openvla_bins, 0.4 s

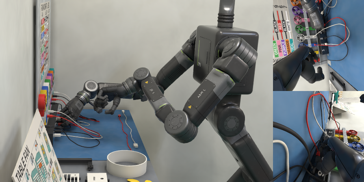R -342 150 1781, -79 62 1, 18 25 -95, 5, tips 17 33 107, 18 60 109, 7 46 62, -10 44 55, -22 42 51. L -143 88 1589, -45 75 -49, 84 17 -51, 15, tips 17 -26 106, 17 -68 108, 6 -43 74, -10 -40 66, -21 -39 59. Base. Camera 601, 6 -97 -23

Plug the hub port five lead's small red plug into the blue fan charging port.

125 128 127 130 128 129 0 128 131 127 129 125 126 128 128 128 127 127 129 128 128 128 128 128 128 128 128 128 40 128 128 128 128 128 128 128 128 128 128 128 128 128 128 128 128 128 128
